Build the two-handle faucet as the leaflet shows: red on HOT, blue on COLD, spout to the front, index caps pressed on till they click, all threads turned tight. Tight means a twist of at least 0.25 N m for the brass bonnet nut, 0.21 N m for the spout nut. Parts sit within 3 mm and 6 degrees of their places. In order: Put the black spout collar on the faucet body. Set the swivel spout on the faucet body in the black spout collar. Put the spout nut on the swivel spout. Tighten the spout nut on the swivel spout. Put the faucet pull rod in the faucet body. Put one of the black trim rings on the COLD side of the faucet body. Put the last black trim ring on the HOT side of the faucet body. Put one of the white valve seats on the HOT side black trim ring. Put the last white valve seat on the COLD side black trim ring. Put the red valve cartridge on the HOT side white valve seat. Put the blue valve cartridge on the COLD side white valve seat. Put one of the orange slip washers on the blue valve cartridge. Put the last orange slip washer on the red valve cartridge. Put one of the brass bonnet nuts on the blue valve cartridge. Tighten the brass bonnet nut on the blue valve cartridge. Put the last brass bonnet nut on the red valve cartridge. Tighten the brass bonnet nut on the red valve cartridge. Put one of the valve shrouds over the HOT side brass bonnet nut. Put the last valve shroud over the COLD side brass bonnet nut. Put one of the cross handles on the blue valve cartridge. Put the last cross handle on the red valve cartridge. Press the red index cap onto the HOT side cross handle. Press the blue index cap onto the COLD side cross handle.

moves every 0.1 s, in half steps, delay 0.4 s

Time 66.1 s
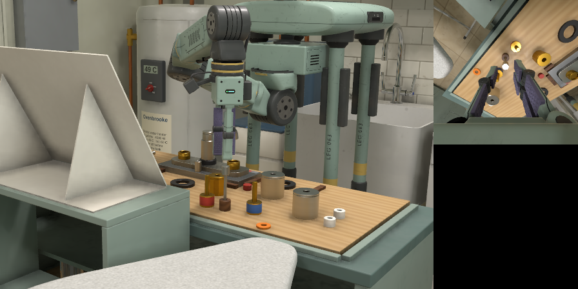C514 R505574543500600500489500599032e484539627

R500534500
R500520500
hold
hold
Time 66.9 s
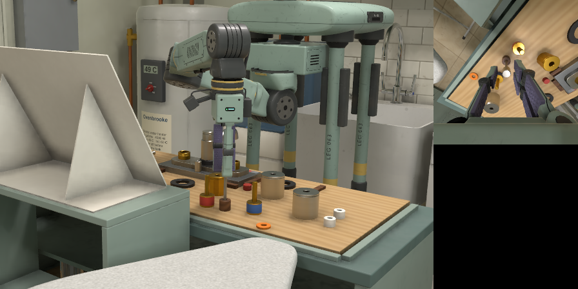C514 R505583542500600500489500599032e481543627

hold
hold
hold
hold
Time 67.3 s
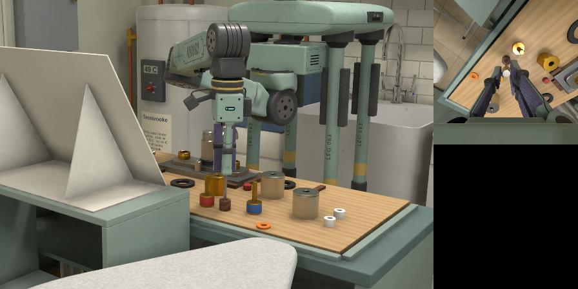C514 R505583542500600500489500599014e481543627

R500476500
R500450500
R501432502500496500500
R500428503500492500500
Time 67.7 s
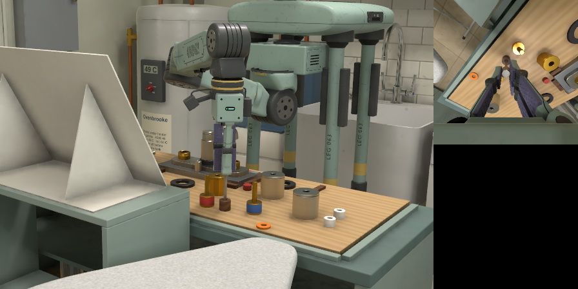C514 R505583542500600500489500599014e481543627

R497430513500490500500
R494434528500486500500
R486450555500484500500
R478464582500482500500e452488565
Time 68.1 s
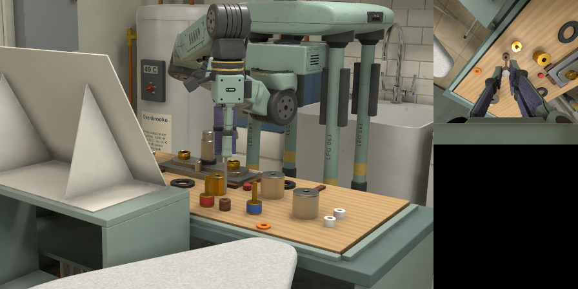C514 R505572542500600500487500599014e484539626

R475476597500480500500
R475482600502478499500
R475482600504480499500
R475482603504480499500
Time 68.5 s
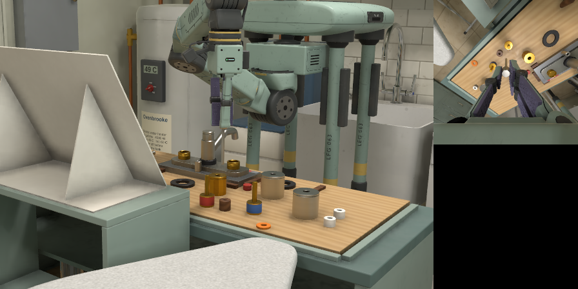C514 R503559551500600499476501597014e484532631

R475482600502480499500
R475482600502480499500
R475482600503480500500
R478486597503480500500e482498586
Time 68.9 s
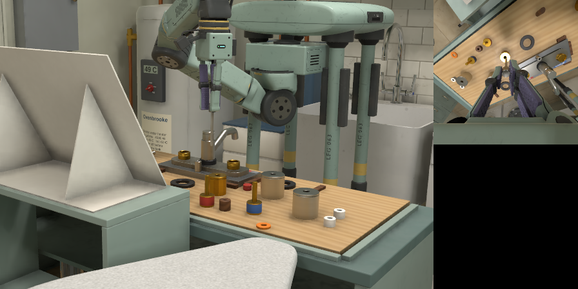C514 R497554575500600499460500592014e470531653

R483512571502482499500e483510568
R490542544502482499500e481526546
R494564518503484497500e488520536
R498570504502486499500e491514528
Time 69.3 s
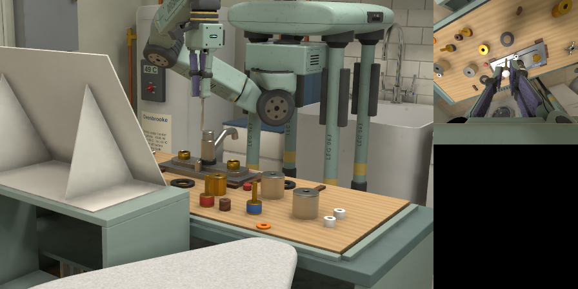C514 R492551594499600499448501586014e465532667

R501564502500490500500
R500552500500494500500
R500528500
R500510500500498500500
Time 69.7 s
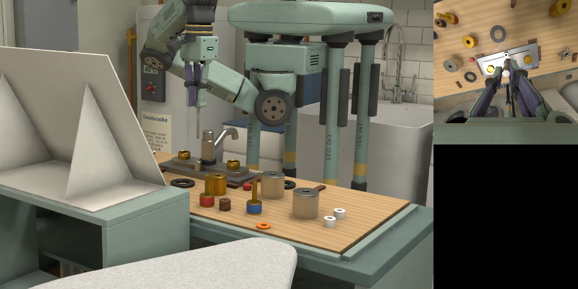C514 R490562602500600500437500578014e462536680

hold
hold
hold
hold
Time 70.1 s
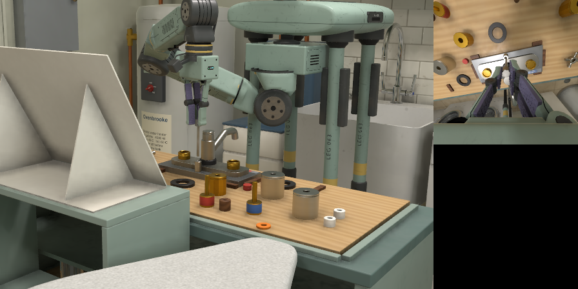C514 R490569602500600500435500576014e460539681

hold
R500500500
R502504499
R502508499
R500510500
R500510500
R500510500
R500512500
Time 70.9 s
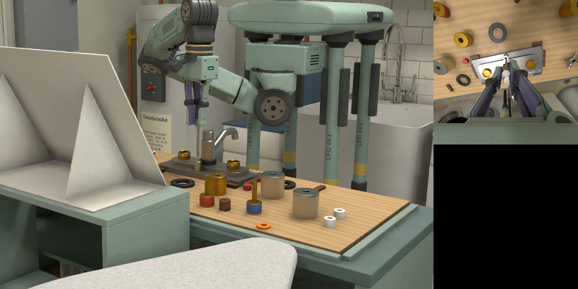C514 R490570602500600500435500576014e460539681

R500512500
R500512500
R500510500
R500510500
